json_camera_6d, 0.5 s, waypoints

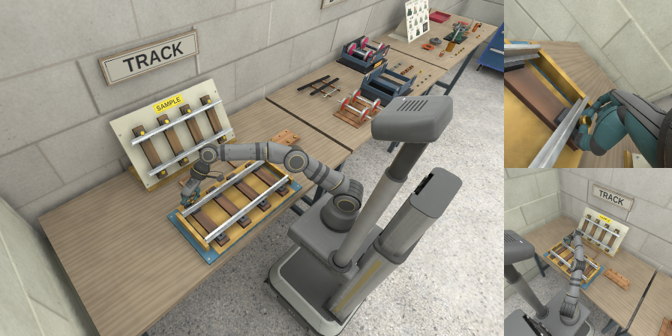R -237 133 1093, -8 70 71, -72 46 -53, 7, tips 15 25 90, 15 52 92, 5 37 54. Base. Camera 969, 4 -67 -74
{"arm": {"position": [-0.237, 0.133, 1.093], "rotation": [0.694, 0.551, -0.463, -0.715, 0.458, -0.527], "gripper": 0.007, "thumb": [0.015, 0.025, 0.090], "index": [0.015, 0.052, 0.092], "middle": [0.005, 0.037, 0.054]}, "base": [0.000, 0.000, 0.000]}

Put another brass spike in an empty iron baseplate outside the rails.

{"arm": {"position": [-0.240, 0.136, 1.098], "rotation": [0.688, 0.558, -0.464, -0.720, 0.449, -0.528], "gripper": 0.000, "thumb": [0.015, 0.028, 0.089], "index": [0.016, 0.048, 0.090], "middle": [0.005, 0.037, 0.054]}, "base": [0.000, 0.000, 0.000]}
